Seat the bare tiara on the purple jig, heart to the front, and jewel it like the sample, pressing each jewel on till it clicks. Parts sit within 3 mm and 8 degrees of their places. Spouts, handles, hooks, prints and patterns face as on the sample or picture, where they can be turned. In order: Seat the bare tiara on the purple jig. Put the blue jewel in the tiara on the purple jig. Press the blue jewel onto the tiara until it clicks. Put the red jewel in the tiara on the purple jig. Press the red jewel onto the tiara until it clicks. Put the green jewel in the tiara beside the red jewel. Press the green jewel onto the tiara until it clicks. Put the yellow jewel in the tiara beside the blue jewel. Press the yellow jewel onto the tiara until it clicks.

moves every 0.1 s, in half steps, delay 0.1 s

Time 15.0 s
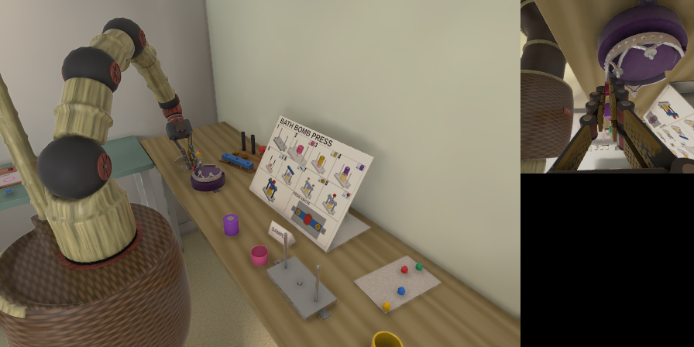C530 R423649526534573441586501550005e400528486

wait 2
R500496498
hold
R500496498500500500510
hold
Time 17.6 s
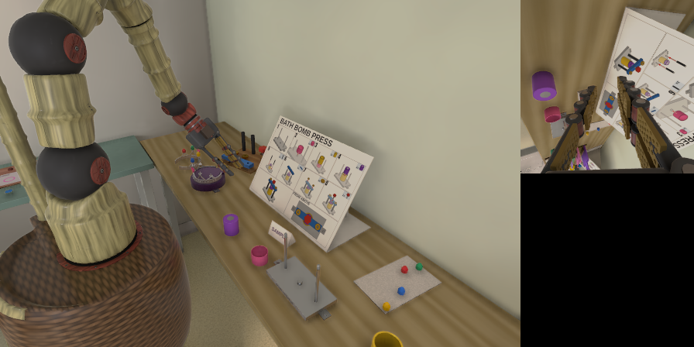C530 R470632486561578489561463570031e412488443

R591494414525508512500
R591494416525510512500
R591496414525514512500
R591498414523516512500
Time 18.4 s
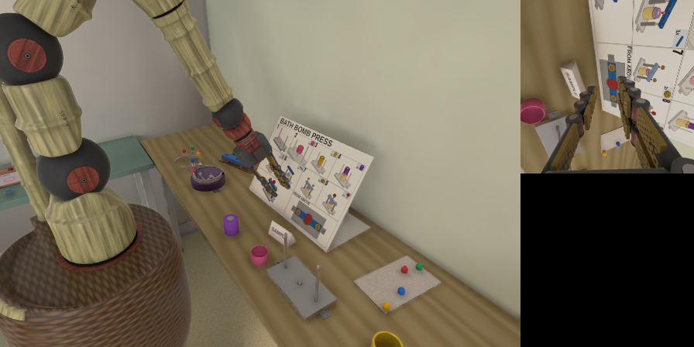C530 R506633453545589509577456546031e429482414

R585504420517512511500
R574502431513508509500
R563504440509506507500
R558502447507504507500
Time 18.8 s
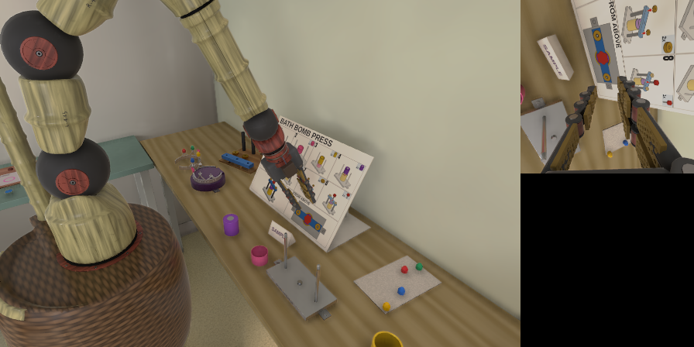C530 R522634438539591516584458535031e443482407

R554504449507502507500
R554504449505502508500
R556504447505502508500
R563504442505500508500
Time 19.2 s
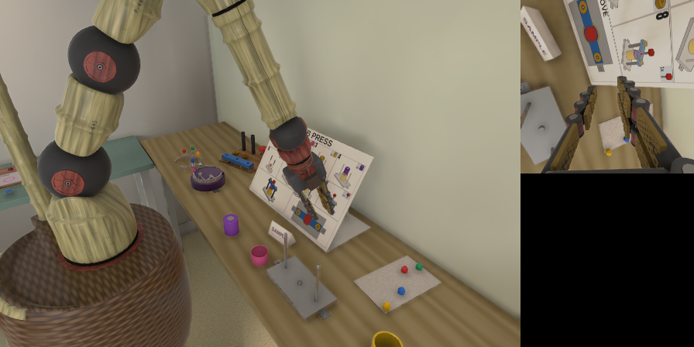C530 R533636428533592520587462532031e458480403

R569508434503496510500
R578510425501494512500
R583512420497494512500
R587512418493492513500
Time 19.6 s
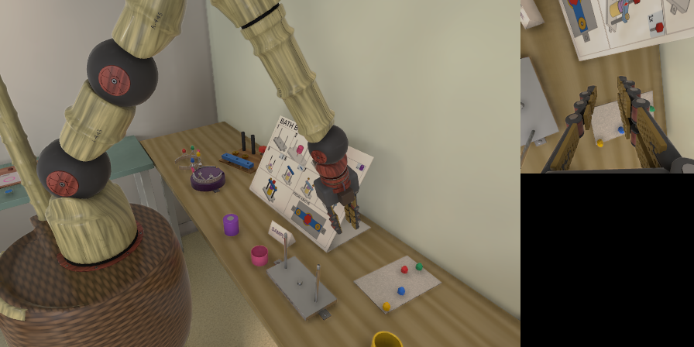C530 R548638414525594523589468533031e468486395

R585512418489490513500
R583514418485490513500
R583518418481490512500
R574536427477488514500
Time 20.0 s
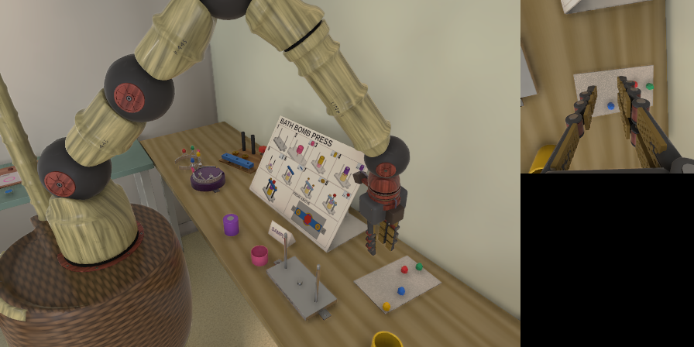C530 R566642398513598517589481541031e481497388

R561554440475488516500
R537560463477490516500
R515548485483492510500
R500526498490496503500
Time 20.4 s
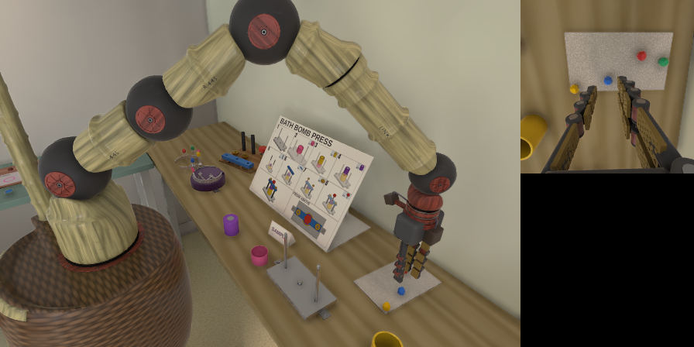C530 R577653387501600503587498549031e494513386

R494508503496498500500
hold
hold
R498498502
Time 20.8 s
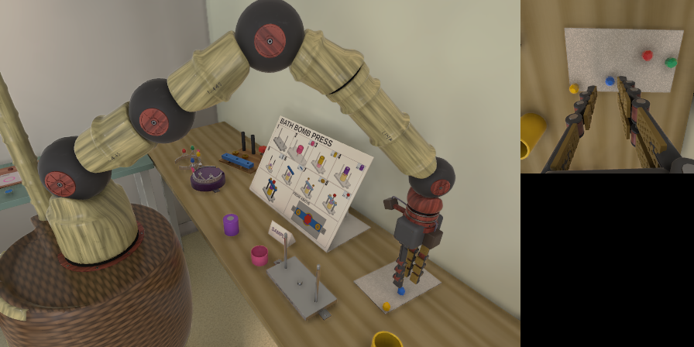C530 R577655387500600500586500551031e496517387

hold
hold
R494494503
R494494505
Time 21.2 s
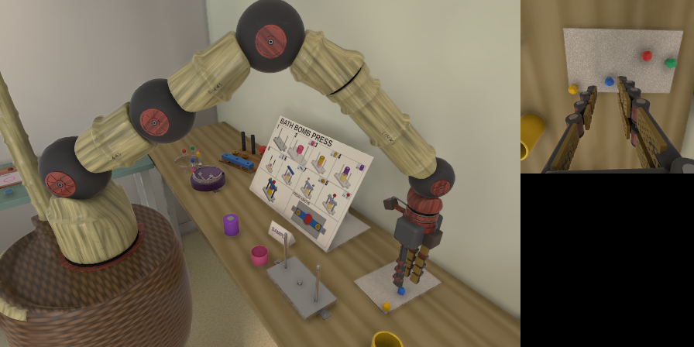C530 R577656387500600500586500551031e496517387

R494496505
hold
hold
hold
R498502500500510500500
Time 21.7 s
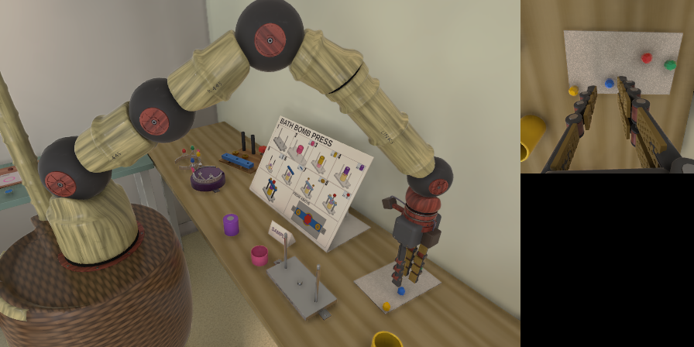C530 R577656388500600500586500551031e496517388

R500510502500520500500
R500518502500528500500
R502522502500532498500
R502520502500532498500
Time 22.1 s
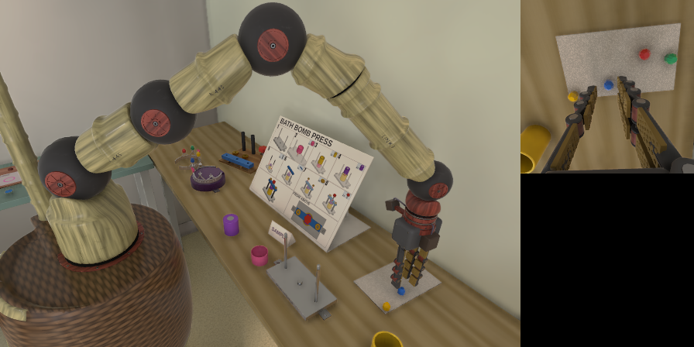C530 R577659388500600500593500538031e497519388

R500516502500526500500
R500518502500516500500
R498522500500506500469
R496520500
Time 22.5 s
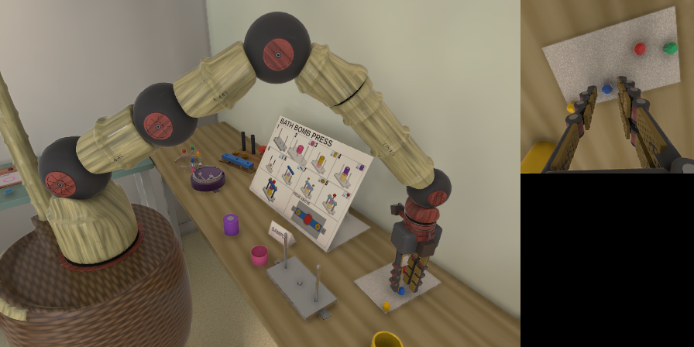C530 R578663388500600500597500523031e499522388

R498508500
R498500500
hold
hold
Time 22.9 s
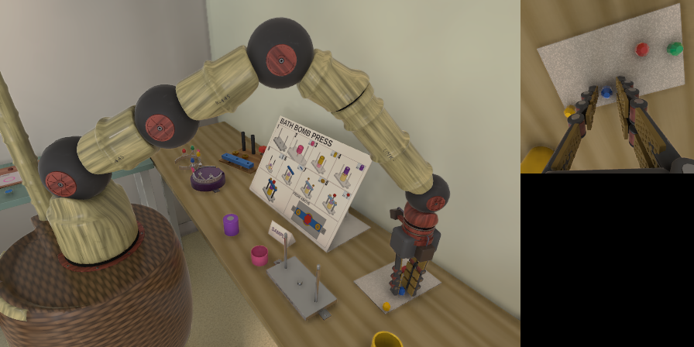C530 R578666388500600500597500523024e500524388

hold
hold
hold
hold
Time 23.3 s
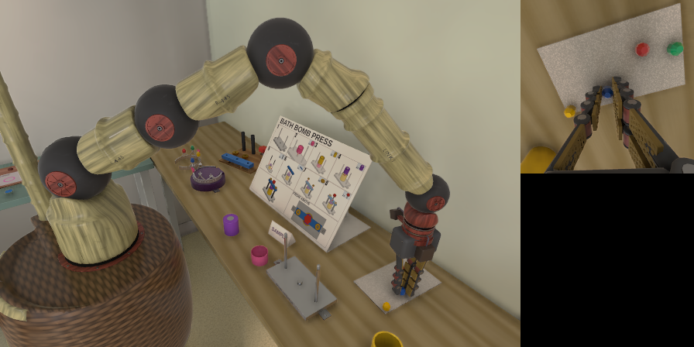C530 R578666388500600500597500523016e500524388

hold
hold
R496496498
hold
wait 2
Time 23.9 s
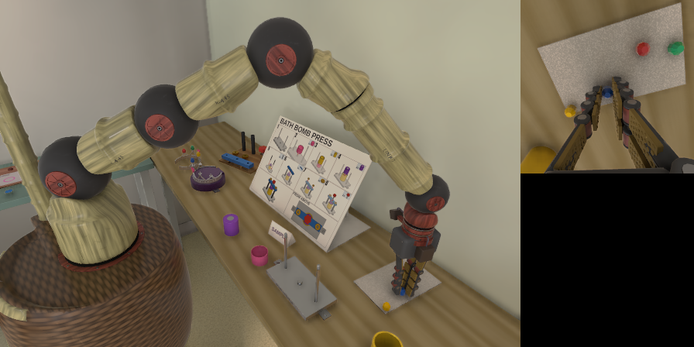C530 R578666388500600500597500523016e500524388

R498464500500498498500
R498428500500494498500
R496392502500484500500
R487388507500476502500
R470396529500472502500
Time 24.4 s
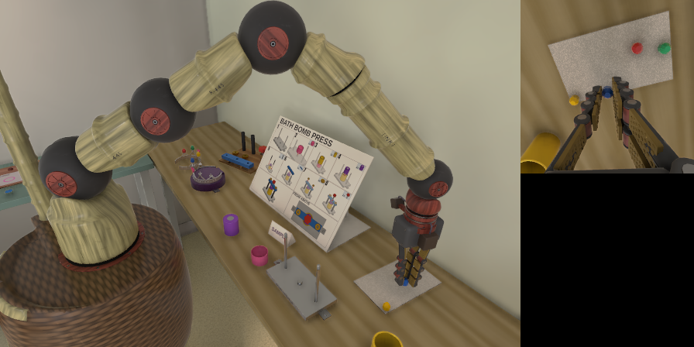C530 R577652388500600500595500530016e494513388

R448416553500472502500
R428442573500472500500
R419462581500472500500
R413478586500472502500
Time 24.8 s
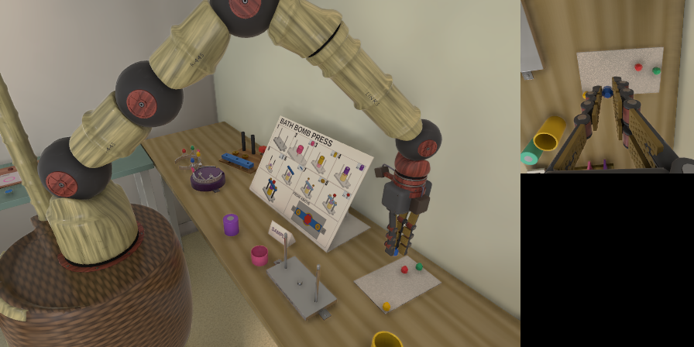C530 R569638397501600500589499546016e485502393

R415484586500472502500
R413486586502472502500
R413486586502472502500
R413486586502472502500
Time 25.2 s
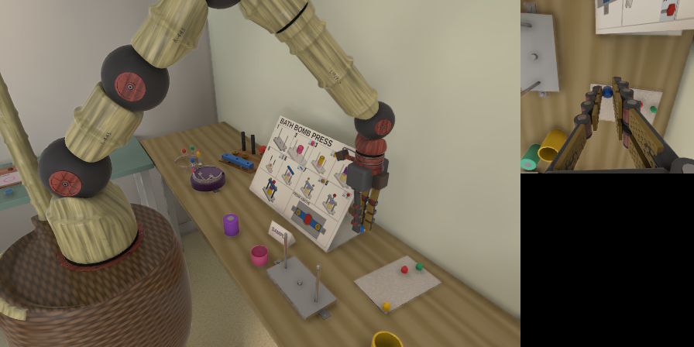C530 R552634414501600500578500562016e475493401

R413486588500472502500
R413488588500472502500
R415486588500472502500
R413488586502472502500
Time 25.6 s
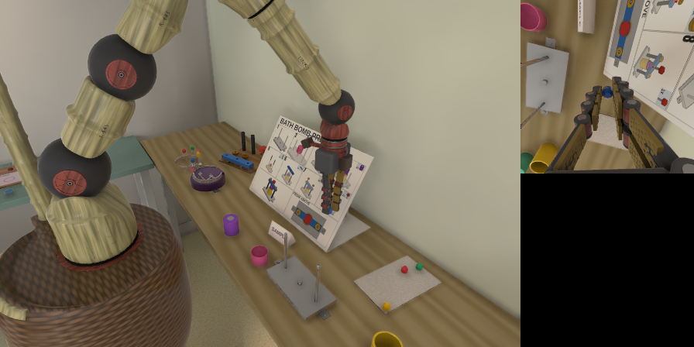C530 R535632431500600500565500576016e465486409

R413490586502470500500
R413492586502472500500
R413492588502472502500
R415492588502472502500
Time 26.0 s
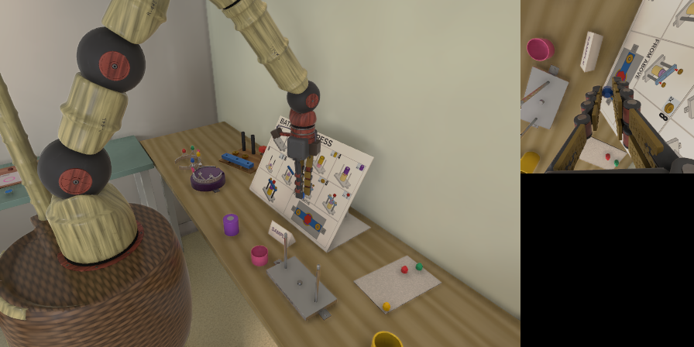C530 R516630451501600500546500589016e453481419

R415494586502472502500
R415496586502472502500
R413498586500472502500
R415498588500472502500
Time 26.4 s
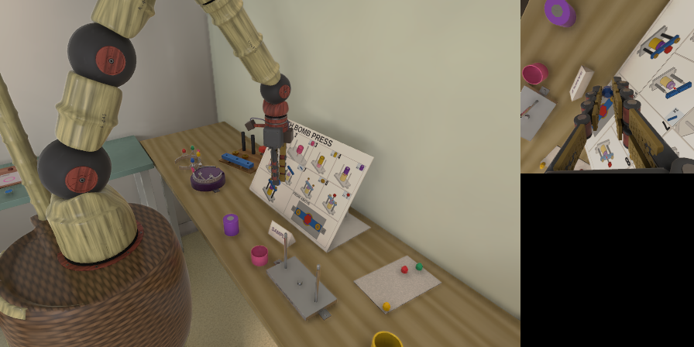C530 R501630466500600500530500595016e447480424

R415500588502472502500
R415502586502472502500
R415502586502472502500
R415502586502472502500
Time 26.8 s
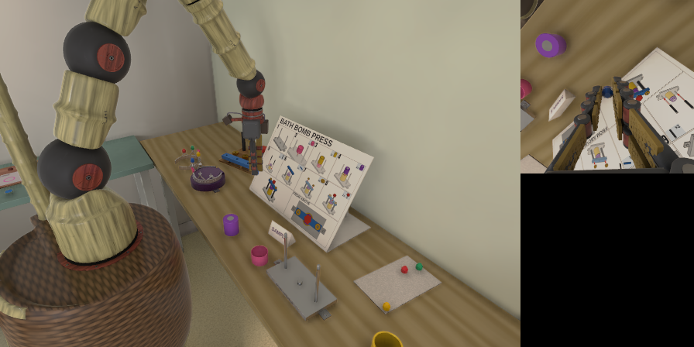C530 R484630484500600499511501599016e439480433

R417504586502472502500
R417506586502472502500
R417508586502472502500
R417508586502472502500
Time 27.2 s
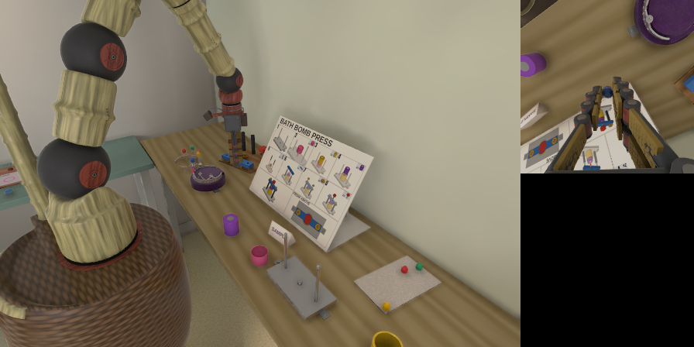C530 R467632501500600499491501600016e432482442

R417506586502472502500
R415508586502472502500
R415508584502472502500
R417508584502472502500
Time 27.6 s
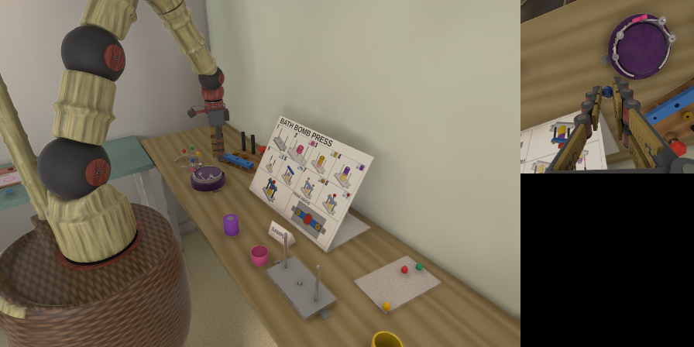C530 R448634520500600499470501595016e423487455

R417508586502472502500
R421514581502474502500
R430520572502476502500
R454530546
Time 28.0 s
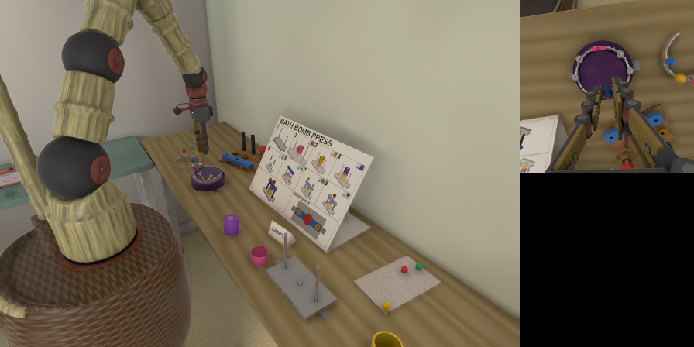C530 R432637537499600499452500588016e416494465

R478532522
R496522504
R500506498502500500500
hold
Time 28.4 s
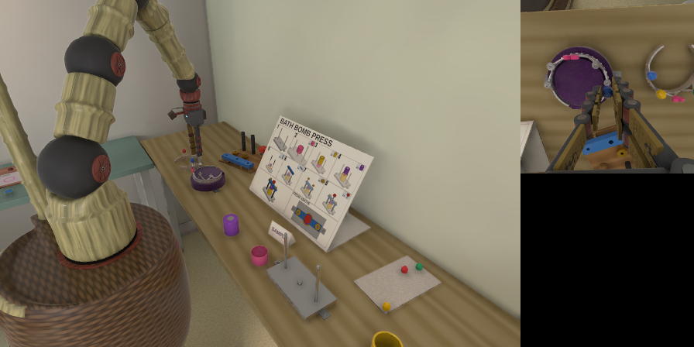C530 R428643542499600500449500586016e415498468

hold
hold
hold
R502496498
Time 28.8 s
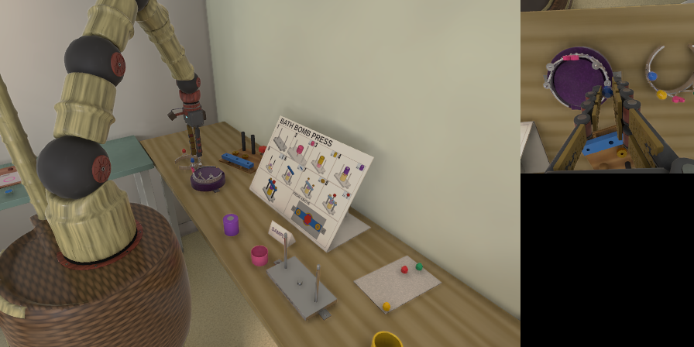C530 R427643542499600500449500586016e415498468

R504496496
R504496496
hold
hold
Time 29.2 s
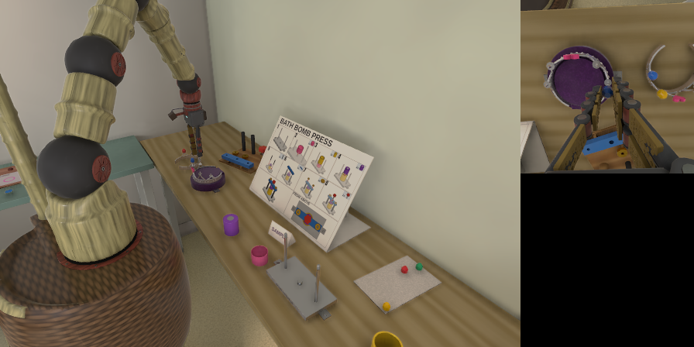C530 R428643542499600500449500586016e415498468

R500512498
R498526500
R498532498
R498522500
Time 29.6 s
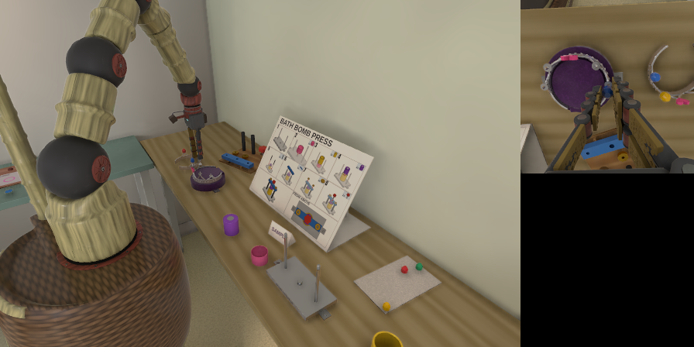C530 R428647542499600500449500586016e415500470

R500516498
R500512498
R500506498
hold
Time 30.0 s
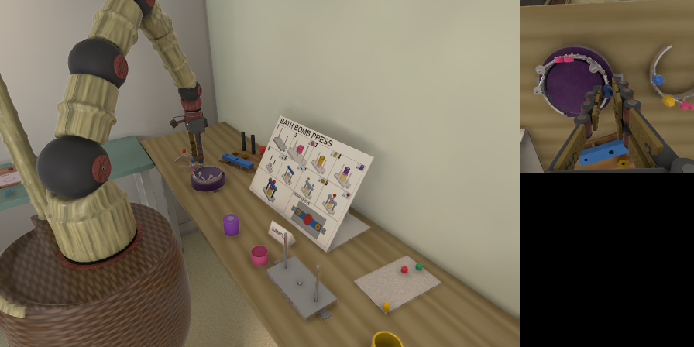C530 R428651542499600500449500586016e415502472

hold
R500496496
hold
hold
R500496498500500500510
R500496498500500500507
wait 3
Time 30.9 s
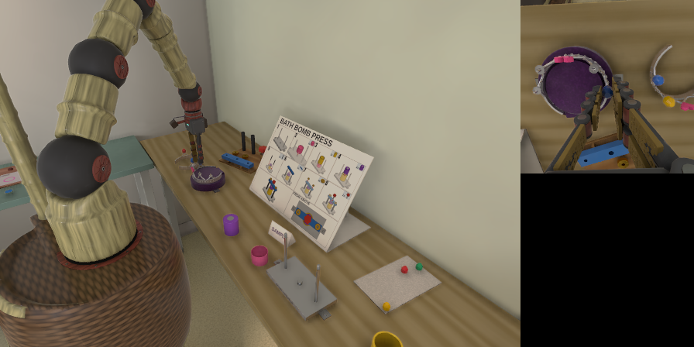C530 R428651542499600500449500586016e415502472

hold
R500494496
R500482496
R500472498502500500477
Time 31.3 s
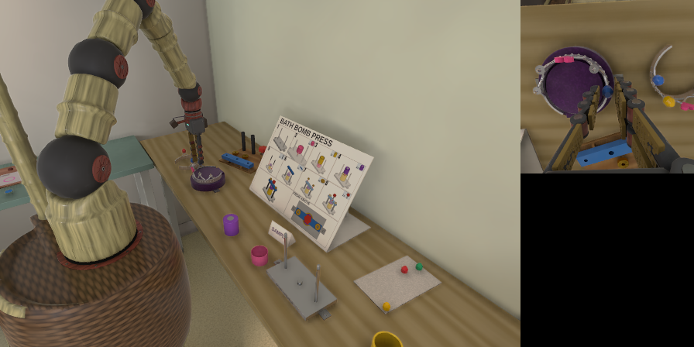C530 R428650542499600500449500586023e415502472

R500470502
R500480502
R500492504500500498500
hold
